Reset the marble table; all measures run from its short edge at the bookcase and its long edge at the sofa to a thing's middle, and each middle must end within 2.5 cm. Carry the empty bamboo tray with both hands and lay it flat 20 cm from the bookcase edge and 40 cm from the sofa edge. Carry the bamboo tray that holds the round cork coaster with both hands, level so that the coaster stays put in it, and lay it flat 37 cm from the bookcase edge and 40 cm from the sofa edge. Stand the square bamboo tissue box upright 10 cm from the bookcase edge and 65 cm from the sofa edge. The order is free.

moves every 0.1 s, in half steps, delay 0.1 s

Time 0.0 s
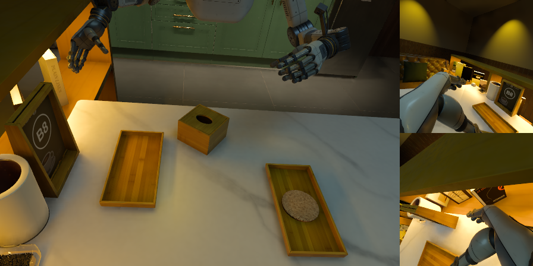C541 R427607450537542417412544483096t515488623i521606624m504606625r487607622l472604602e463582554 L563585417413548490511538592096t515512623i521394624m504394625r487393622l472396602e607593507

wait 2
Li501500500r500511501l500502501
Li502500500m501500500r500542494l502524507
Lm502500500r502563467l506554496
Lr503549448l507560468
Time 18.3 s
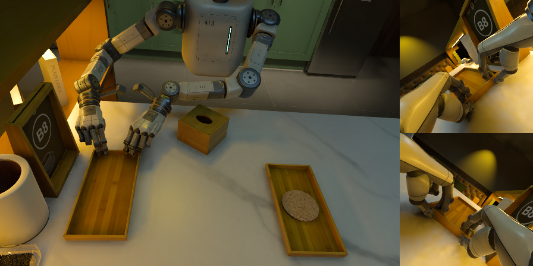C541 R444655398520586453522449417000t518539622i525556626m507552624r490543556l478542551e426628507 L465652399471586457530550581001t518459623i523439625m506447624r490457556l478458551e555621455

R501492502t500497500i501504500m500504500 L498492501t500504500i500496500m500496500e501490496
R499484504500500500500t499491501i500514500m501514500r500499502l500499501 L499484503t499511500i500489500m500486500r500501502l500501501
R500478508t498475501i501523499m500522500r500497503l500498504 L500478508t498518501i500485500m500482500r500502504l500501504
R500472521t498467502i500530499m499533501r500499505l500499503e483474520 L502472520t498513501i500493500m500487500r500501503l500501503
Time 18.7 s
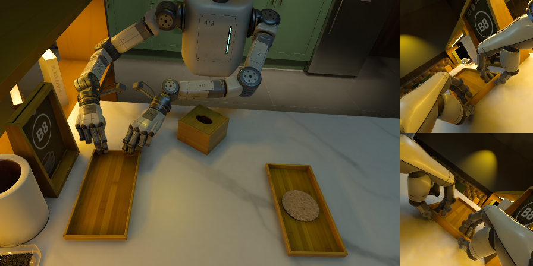C541 R445654399520586453522449417008t518535622i525559626m507556625r490543556l478542551e425626507 L465651400471586458529550582009t518463623i523436625m506443625r490457556l478458551e555619455

R504468532501500502500t499464500i499532499m499535501r500499503l501499505 L505468530i500501500m500495500r500501506l501501505
R521468540503498503500i498525498m499529500r500500502 L521464533t499501500e527486485
R540472542504494505500t499487498r500500502l501499504 L541462531r500501505l501501504e545472476
R561474535502492508500r500500502l500500502 L567464519r500500502l500500502e568474475
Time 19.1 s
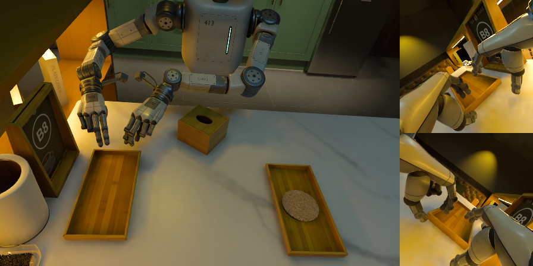C541 R446647404519586453523450417087t516495625i525598626m507596626r490541561l479540556e422621513 L466645405470586458529550582035t516478624i523427625m506428625r490459562l478460556e558618453

R578476528504490511500i500501500r500500502l500500502 L586464507501502497500r500500502
R589476525506490513500r500500502 L599462501r500500501l500500501
R589476523506488513500r500500502 L601462500
R586476521506488513500r500500502 L602464500
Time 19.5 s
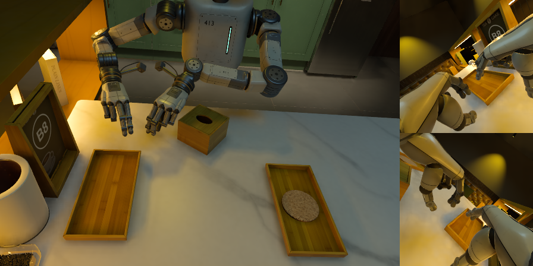C541 R460642412516589457532454417096t515488623i524606624m506606625r490541563l479539559e422620514 L482636408470586458530550581034t515478624i523428625m506428625r490460566l478461559e576613449

R589476523506488513500e502500447 L604464499
R586478521506486513500r500499501e510508438 L602466500
R584480520506486513500e519516427 L602468500500500500500
R582480521507486515500e531522417 L604470499
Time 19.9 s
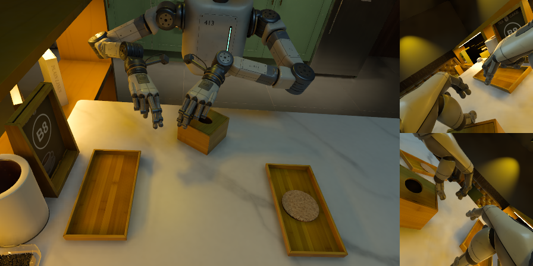C541 R479636417510592462543461419096t515488623i524606624m506606625r490541566l479539560e422620503 L504628408471586458530550581034t515478624i523429625m506428625r490460566l479461560e598610452

R581480519507486515500 L604472499
R579482518507484517500 L606474498
R575484519508482519500 L604478499
R568486517508482519500 L602482500
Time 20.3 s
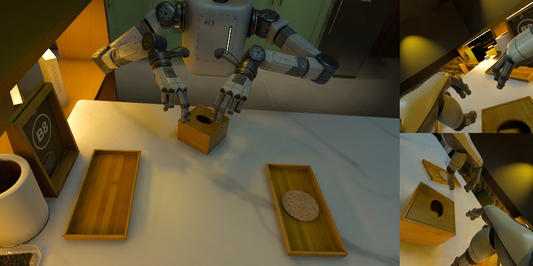C541 R499632422502595468558473423096t515488623i524606624m506606625r490540566l479539560e431625483 L530621408471586458530550581034t515478624i523429625m506428625r490460566l479461560e619604463

R565488513510482518500 L604486499
R560490513510480520500 L608492498
R554494511509480522500 L604496499501500502500
R542498508510478524500 L598504499
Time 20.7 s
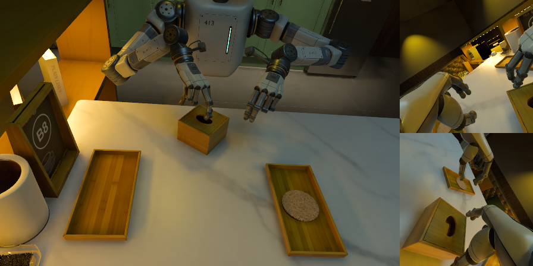C541 R513629425492596474571488431096t515488623i524606624m506606625r490540566l479539560e445624465 L554619408471586458530549581034t515478624i523429625m506428625r490460566l479461560e635598482

R531502505509478522500 L589508497498498501500
R520502502507484517500 L566510498
R509502501505490511500e510482484 L540510500
R502502499e498486494 L518506498
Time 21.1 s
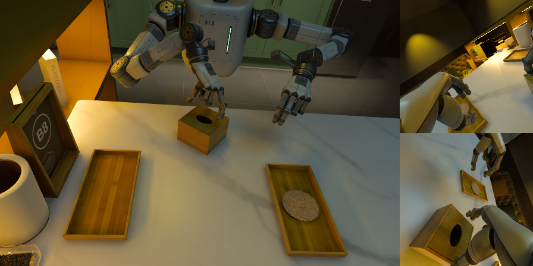C541 R520629427480595478581504442096t515488623i524606624m506606625r490540566l479539560e455619456 L572620407471586458530550581034t515478624i523429625m506428625r490460566l479461560e641593498

L506502500
hold
L500500500
hold
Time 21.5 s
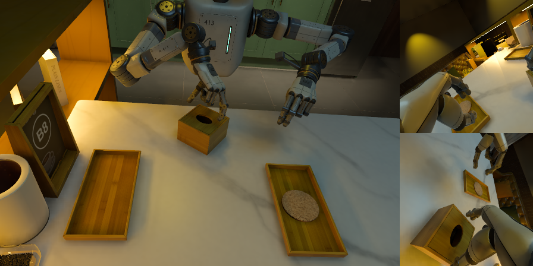C541 R520630427478595479582507444096t515488623i524606624m506606625r490540566l479539560e454617455 L575621407471586458530550581034t515478624i523429625m506428625r490460566l479461560e641593500

Rt500497499i499504498m500502499r500500501
Rt499489495i499512493m499508495r499500512l500499504
Rt499482490i498517489m498515491r497523541l499506529
Rt503481486i498520485m498515489r495565545l495540545
Rt503487488i498513489m499514488r498582523l488578524
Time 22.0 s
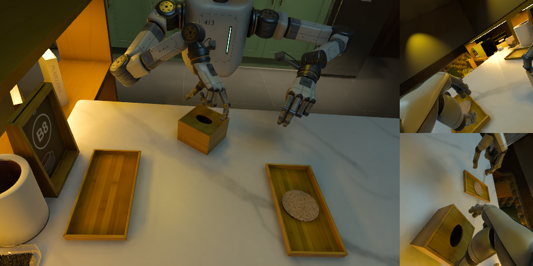C541 R520629427478595479582506444096t514477618i523617618m505615620r489542585l479538570e454618455 L575621407471586458530550581034t515478624i523429625m506428625r490460566l479461560e641593500

Rt501493493m499510492r501559499l490573495
Rt498498497r502525492l497539482
Rr501513493l502512488
R502502499r500508495
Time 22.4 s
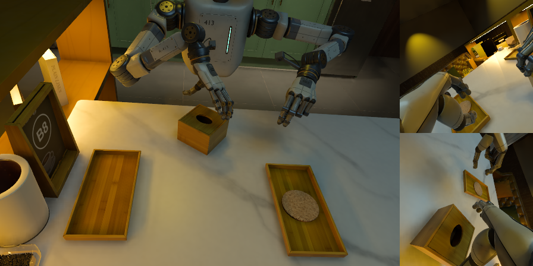C541 R520629427478595479582506444096t515464606i521630607m504630609r488624609l469619591e454618455 L575621407471586458530550581034t515478624i523429625m506428625r490460566l479461560e641593500

R500510500l500504495
R500520500502500499500l499505494
R500530500l499504496
R500540500502500499500l499503496
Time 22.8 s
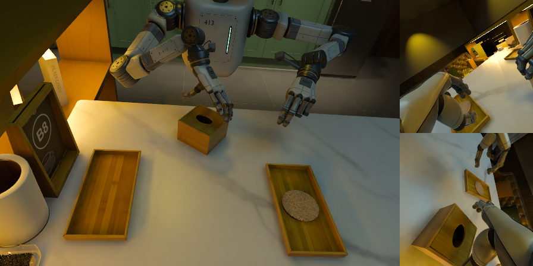C541 R520632427478595479582507444096t515464606i521630607m504630609r488630604l470622587e454619456 L575621407471586458530550581034t515478624i523429625m506428625r490460566l479461560e641593500

R500540500
R500534500
R500524500
R500516500
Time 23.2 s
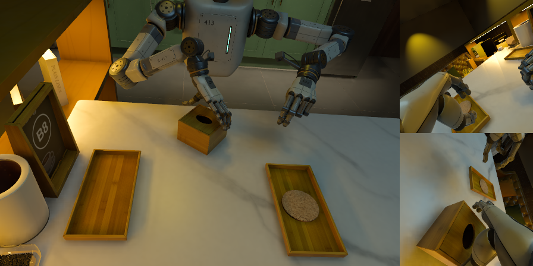C541 R520640427479596480582507444096t515464606i521630607m504630609r488630604l469625584e452623460 L575621407471586458530550581034t515478624i523429625m506428625r490460566l479461560e641593500

R500508500
hold
hold
Rt500503504i500495504m500494504r500495505l501497504
Rt500504505m500494505
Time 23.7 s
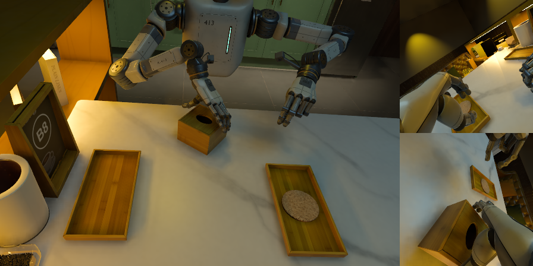C541 R520642427479596480582507444096t515464606i521630607m504630609r488630604l469625584e451624461 L575621407471586458530550581034t515478624i523429625m506428625r490460566l479461560e641593500

Ri500495504m500495504r500495504
Rt500503503i500496504m500495504r500495504l501497504
Rt500503502i500496503m500495504r500495504l501496504
Rt500503502i500495504m500495504r500496504l501495505
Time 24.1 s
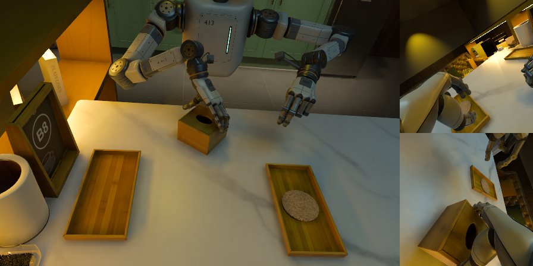C541 R520642427479596480582507444096t515469612i521623613m504622615r488623611l471620589e451624461 L575621407471586458530550581034t515478624i523429625m506428625r490460566l479461560e641593500

Rt500503502i501500500m500495504r500495504l501495505
Rt500503502m500495504r500494504l500495504
Rt500503501i500501499m500495503r500494504l500495504
Rt500503502m500499500r500494503l500495503
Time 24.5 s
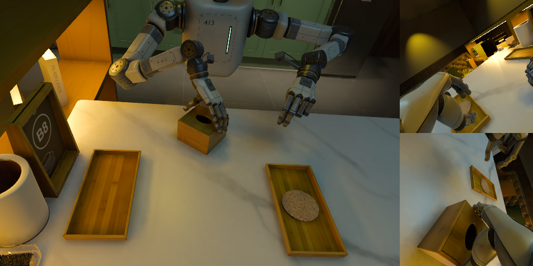C541 R520642427479596480582507444096t515473615i521623613m504617620r488617616l472612597e452624461 L575621407471586458530550581034t515478624i523429625m506428625r490460566l479461560e641593500

Rt500504503r499500500l500495504
Rt500504502r500501499l500495504
Rt500504502m500501499l500496503
Rt500504502l500495503
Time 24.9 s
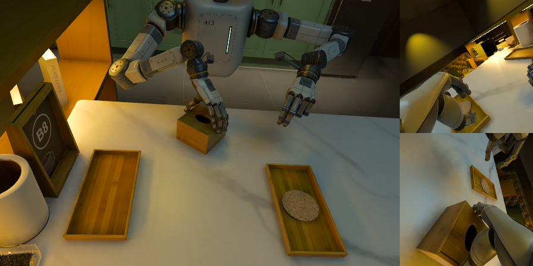C541 R520642427479596480582507444096t515478618i521623613m504617619r488615617l472606601e451624461 L575621407471586458530550581034t515478624i523429625m506428625r490460566l479461560e641593500

Rt500503502
Rt500503502
Rt501502500i500498501m500499500l500510493
R500500500t501510503i500494503m500496501r500498501
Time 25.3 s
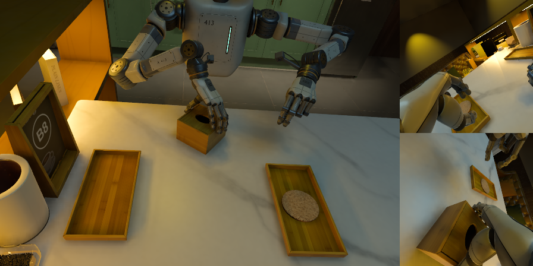C541 R520642427479596480582507444096t514480619i521623613m504617619r488616616l472602603e451624461 L575621407471586458530550581034t515478624i523429625m506428625r490460566l479461560e641593500

Rt501518505i500491505m500494502r500497501
Rt500519505i500491504
Rt500518504m500494502r500497501l500500501
hold
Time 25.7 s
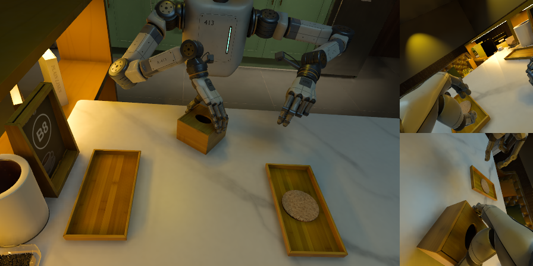C541 R520642427479596480583507444096t515484620i521618616m504616619r488615617l472612597e451624461 L575621407471586458530550581034t515478624i523429625m506428625r490460566l479461560e641593500

Rm500493502
Rr500496501
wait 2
R500498500
R500494500
R500486500
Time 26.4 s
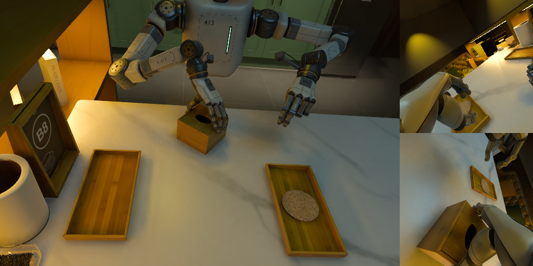C541 R520642427479596480583507444096t516485620i521618615m504615620r488615617l472610598e451624461 L575621407471586458530550581034t515478624i523429625m506428625r490460566l479461560e641593500

R500478500t498516504i500494503r500497501
R500470500
R502466499
R501470502
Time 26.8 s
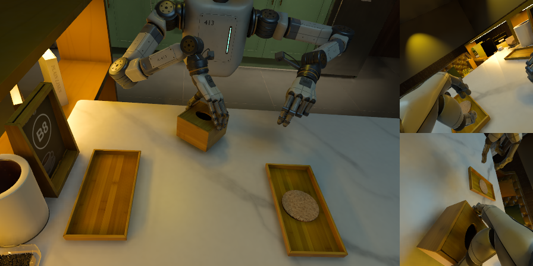C541 R520639427479596480582507444096t516485620i521618615m504615620r488615617l472610598e452622459 L575621407471586458530550581034t515478624i523429625m506428625r490460566l479461560e641593500

R500480500
R500490500
hold
Rt497517503i500495502m501494501
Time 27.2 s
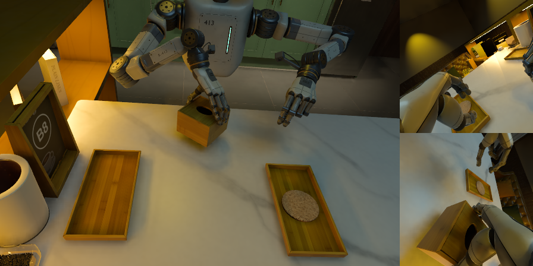C541 R520633427479596480582507444096t516485620i521618616m504615620r488615617l472610598e453620457 L575621407471586458530550581034t515478624i523429625m506428625r490460566l479461560e641593500

hold
R498498501
R491492505500502500500
R478484511500506500500
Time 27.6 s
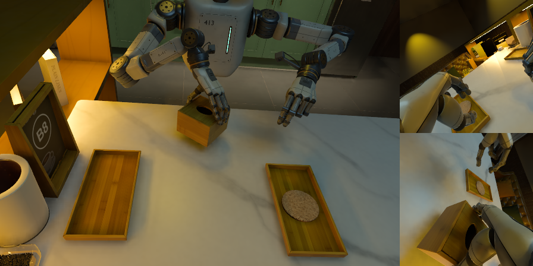C541 R520633427479596480582507444096t514486620i521618615m504616619r488615616l472610598e453620457 L575621407471586458530550581034t515478624i523429625m506428625r490460566l479461560e641593500

R459472517500512500500e464472505
R444464523500518500500t499516504m500493502r501496502e442448510
R433460527500522500500e429432520
R427462527500524500500e428436533
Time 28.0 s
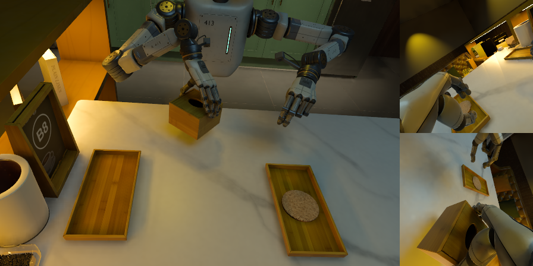C541 R514629430478596482579507439096t514486620i521618615m504616619r488615616l472610598e446614458 L575621407471586458530550582034t515478624i523429625m506428625r490460566l479461560e641593500

R421466522500524500500t500516504r500494502e434452543
R420470519502524499500e436454556
R417476515502526499500e435458568
R416482511500528500500
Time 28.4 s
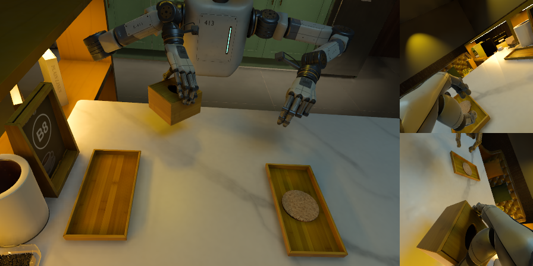C541 R494620436475596487565506424096t515485620i521618615m504616620r488615617l472610598e430601468 L575621407471586458530550582034t515478624i523429625m506428625r490460566l479461560e641593500

R414490506501528502500
R410496501501528502500
R415504495500526500500
R414510491500526500500
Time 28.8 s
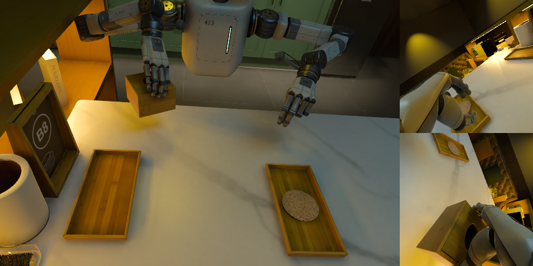C541 R478618437473596491550506413096t515485620i521618615m504615620r488615617l472610598e419595486 L575621407471586458530550581034t515478624i523429625m506428625r490460566l479461560e641593500

R414516487501526502500
R415522482501526502500
R420530479500526500500
R421534476500524500500
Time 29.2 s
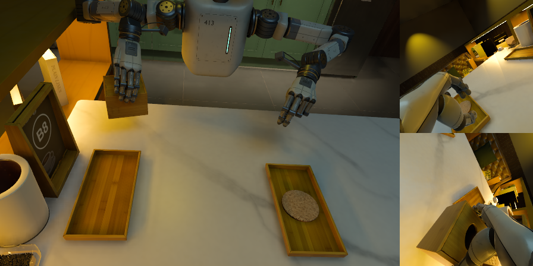C541 R457622434471596498529507405096t515485620i521618615m504615620r488615617l472610598e415588504 L575621407471586458530550581034t515478624i523429625m506428625r490460566l479461560e641593500

R427536472498522501500
R430540469498522501500
R441544472500518500500
R456544478500514500500
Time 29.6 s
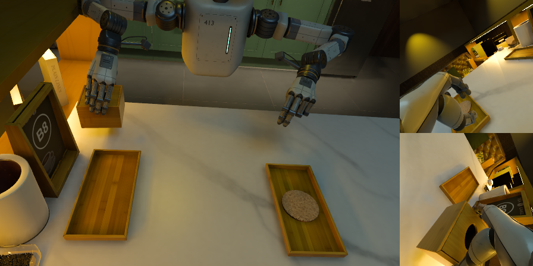C541 R440630429471596503511507401096t515485620i521618615m504615620r488615617l472610598e415584509 L575621407471586458530550581034t515478624i523429625m506428625r490460566l479461560e641593500

R472538485498510501500
R487532491
R497524497
R500516500
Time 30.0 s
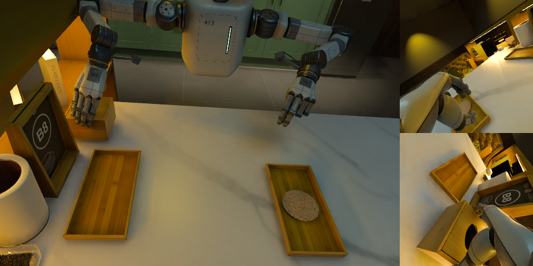C541 R433638426472596505504507400096t515485620i521618615m504615620r488615617l472610598e414586508 L575621407471586458530550582034t515478624i523429625m506428625r490460566l479461560e641593500

R500508500
R500504500
R500502500
hold
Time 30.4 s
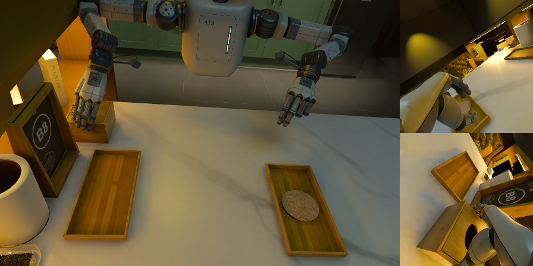C541 R432642425471596505504506400096t515485620i521618615m504615620r488615617l472610598e414586508 L575621407471586458530550581034t515478624i523429625m506428625r490460566l479461560e641593500

hold
R500502500t499508502i500498501m500497501r500497501l500501500
R500504500t501500500i500500501m500499500r501500500
Rt498498499i500502498m500502498r500502498l500502498
R501504502t500497499i500504497m500504497r500504497l500504497
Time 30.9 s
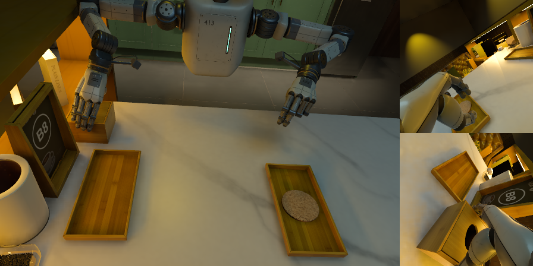C541 R432642425471596505504506400096t515483619i521619615m504616619r488615617l472610598e415586508 L575621407471586458530550581034t515478624i523429625m506428625r490460566l479461560e641593500

R501502502t503491495i500507494m500508493r500512491l499512489
R500494500t502482487i500509493m500512490r500510493l498513486
R500482500t498486489m500510492r500509493
R500470500t498493493i500503498r500505495l499504495
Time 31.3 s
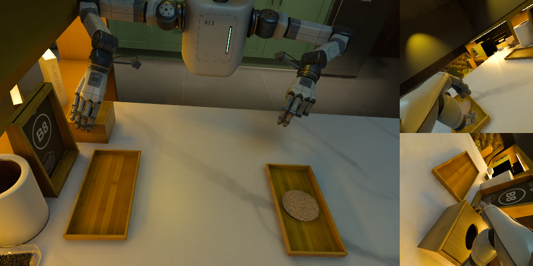C541 R432641425471596505504506400096t517468611i521628608m504627610r488626608l470622587e414586508 L575621407471586458530550581034t515478624i523429625m506428625r490460566l479461560e641593500

R500460500t499498498
R500456500t500499499
R500464500t500499499r500501500
R500476500i500501500
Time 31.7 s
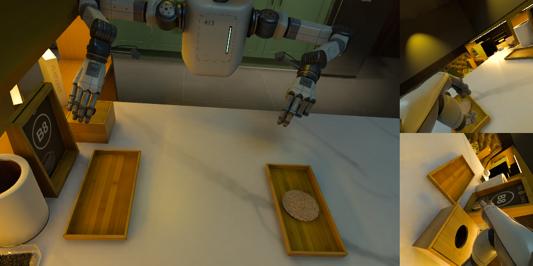C541 R432633425471596505504506400096t515464607i521629607m504630608r488630604l470624584e415585508 L575621407471586458530550581034t515478624i523429625m506428625r490460566l479461560e641593500

hold
R500498500
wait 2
Ri501499501
Rt500504505i501493507m501497504r499491505l500499501
Rt502512511i502486512m502489510r499454510l501480516
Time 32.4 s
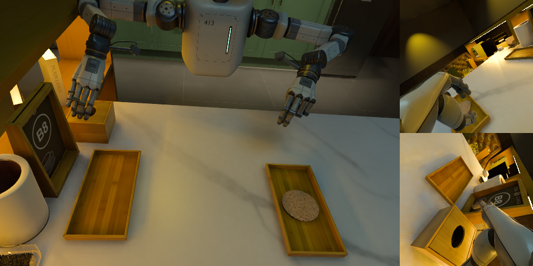C541 R432631425472596505504506400096t515464606i521630607m504630608r488631605l470624584e415585508 L575621407471586458530550581034t515478624i523429625m506428625r490460566l479461560e641593500

Rt499520514i502480514m502486512r501420488l505439517
Rt502518511i502482510m502485511r503427464l509421487
Rt502512506m501486508r502461457l507443458
Rt500505502l504479464
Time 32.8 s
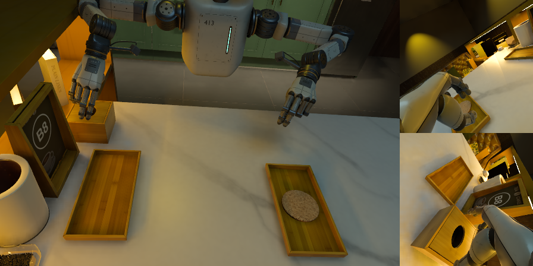C541 R432631425472596505504506400096t515482621i523610622m506616621r488551595l475560600e415585508 L575621407471586458530550581034t515478624i523429625m506428625r490460566l479461560e641593500

Ri500499501l501497485
Rt498501500l501500497
R508498498499500498500t499512501i500483501m500488500r500500496l500500496 L500502500t500498500i500501500
R520498496499498496500t500513501i500488501m500488500 L503504497t500492499i500504499m500503499r500500498l500500498
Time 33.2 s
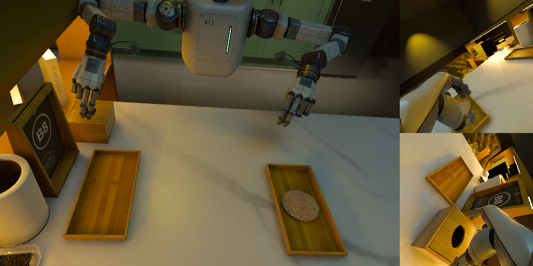C541 R432631425472596505504506400096t515487623i524606624m506607625r490540570l479539564e415585508 L575621407471586458530550581034t515478624i523429625m506428625r490460566l479461560e641593500

R541496491496496495500t500514501i500489500m500488500l500500497 L507508496t500497500i500502500m500501500r500500499l501500500
R569492485492494494500i500489500m500488500 L511512495500498500500t500492498i500504499m500504499r500500498l501500498
R585492482491492492500i500488500m500488500 L515514493500496500500t500504501i501498501m500499501r500500501l500500501
R595492481490492488500t500503498i500489500m500488500 L516516491
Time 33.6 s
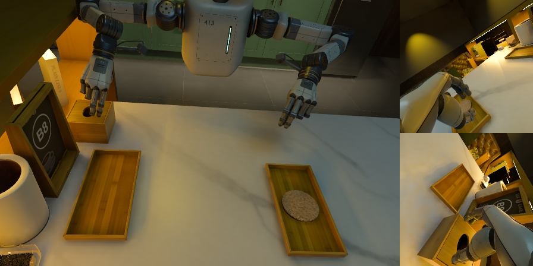C541 R442630423475597501507503400070t515504626i524588626m506591625r490540566l478539560e415589504 L576622406471586458529550582026t515472623i523432625m506430624r490460565l479461559e641593500

R598494480488492489500t500510500i500488500m500488500 L516516491499498498500
R598496480488492489500t500512500i500495500m500489500 L516516491499496498500
R598498480490490488500t500512500i500495500m500495500 L516516491
R600500479490490488500t500506500i500499500m500499500e533538431 L516516491500496500500
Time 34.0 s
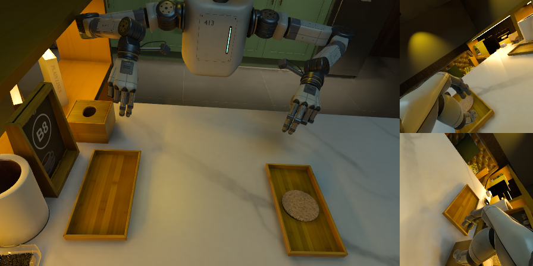C541 R463629419483598492513494401047t515513625i524574626m506575625r490540566l478539560e418599490 L580626405473586457528550582032t515476624i524429626m506429625r490460566l478461560e641593500

R598502480488492489500t500503499i500494499m500497499 L516516491
R600504479488492489500t500503500i500499500m500498500 L516514491499498498500
R600506479490490488500t500505499i500497499m500497499 L516516491499496498500
R596506479490490488500t501514498i499494499m500494499r500501498l501501498 L514516491
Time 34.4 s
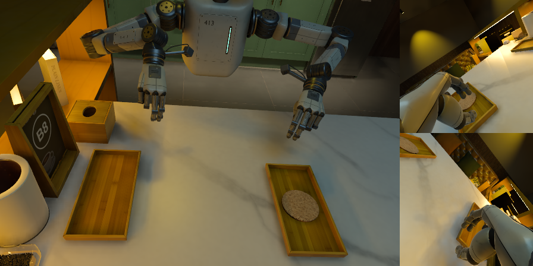C541 R483629415491598484518486403037t515519624i524570625m506572625r490540566l478539560e427608475 L583629403474586456526550583032t515476624i524429626m506429625r490460566l478461560e641594500

R598508480488492489500t500503500i500499500m500499500r500501500l501500500 L516516491500496500500
R598512480488492489500t499497501i500503501m500503501r500500501l500500501 L518516490
R597514481490490488500m500504501 L516514491499498498500
R598516480490490488500 L516516491499496498500
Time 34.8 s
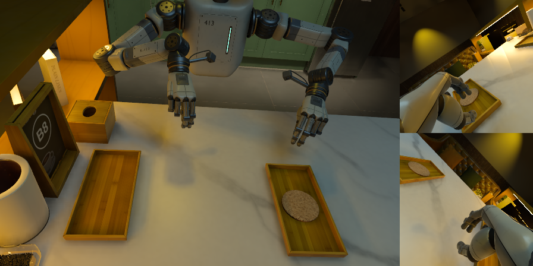C541 R508631409501597475523476406029t515525624i523569625m506569625r490540566l479539559e441615463 L587633400476586456524550583032t515476624i524429626m506429625r490460566l478461560e641595500

R598516480488492489500t500499500i500501500 L516516491
R596516479488492489500e562522477 L515514489500498500500
R594520479488490489500e559518482 L514516491499496498500
R596522479488490489500e563522487 L516516491
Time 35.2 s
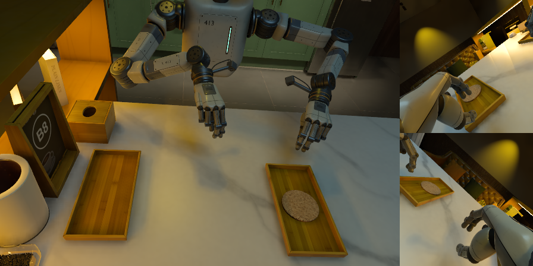C541 R530634405511594469527467410034t515522624i524571625m506571625r490540566l478539560e455621457 L590636398477586455523550584032t515476624i524429626m506429625r490460566l478461560e641596499

R595524481490492488500e564522491 L516514491
R597526481490492488500 L516516491500496500500
R592526480490492488500 L514516491
R586526482490492488500 L514514491499496498500
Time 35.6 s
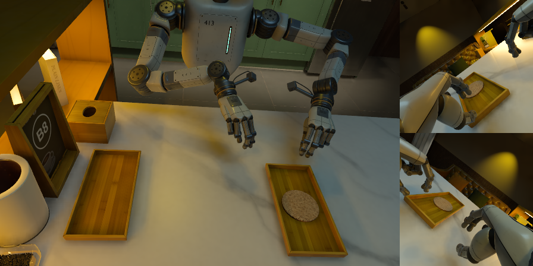C541 R552639400520590462530458415034t515522624i524571625m506571625r490540566l478539560e470625454 L594640396479587454521549584032t515476624i524429626m506429625r490460566l478461560e640597498

R572522484491492490500 L512510492
R551516488494494494500 L509508495
R525510492497498497500
L502502499
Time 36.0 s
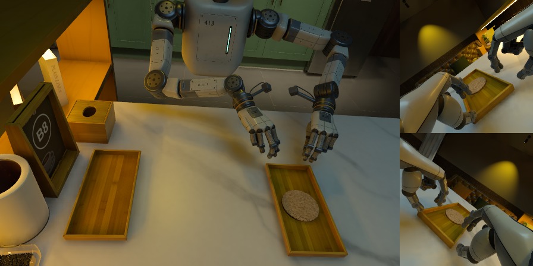C541 R568644397528586458532451419034t515522624i524571625m506571625r490540566l478539560e482628455 L597642395481587454520550584032t515476624i524429626m506429625r490460566l478461560e640598497

R502502499
hold
hold
R501504497 L498504501
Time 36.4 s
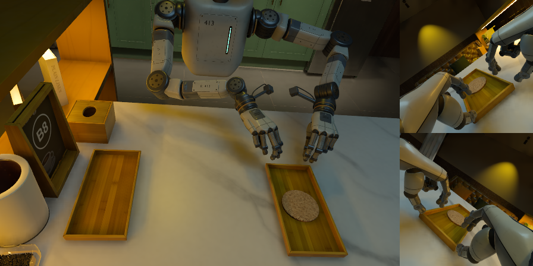C541 R569644396529586458532450419034t515522624i524571625m506571625r490540566l478539560e483629455 L597643395480587454520550584032t515476624i524429626m506429625r490460566l478461560e640598497

R508510498 L498510501
R518518497 L497518499
R524522495 L499524498
R522526495e520502502 L497528499
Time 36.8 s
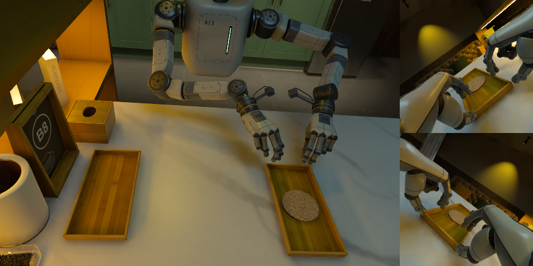C541 R571647396529586458532450419034t515522624i524571625m506571625r490540566l478539560e485629456 L596645395480587454520549585032t515476624i524429626m506429625r490460566l478461560e640599497

R518528497e516502504 L497528499
R511524496e510506505 L498524501
R506520500e506508506 L500520500
R503514501e502506506 L500514500
